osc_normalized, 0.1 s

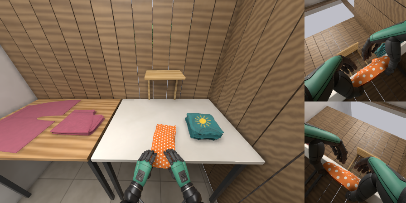R 442 -16 804, 74 44 -50, 44 25 87, 70, tips 15 5 124, 21 89 125, 4 89 126, -12 90 122, -27 88 109. L 432 62 803, 83 -24 -51, -49 15 -86, 52, tips 15 -13 124, 21 -80 126, 4 -81 126, -13 -81 122, -28 -83 109. Base. Camera 126 14 1369, 84 13 -52, 15 -99 -1

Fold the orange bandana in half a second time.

[-0.014, -0.001, 0.018, 0.000, 0.000, 0.000, -0.46, 0.000, 0.000, 0.000, 0.000, 0.000, 0.000, 0.000, 0.000, 0.000, 0.000, 0.000, 0.000, 0.000, 0.000, 0.000, -0.002, -0.002, 0.012, 0.000, 0.000, 0.000, -0.08, 0.000, 0.000, 0.000, 0.000, 0.000, 0.000, 0.000, 0.000, 0.000, 0.000, 0.000, 0.000, 0.000, 0.000, 0.000, 0.000, 0.000, 0.000]
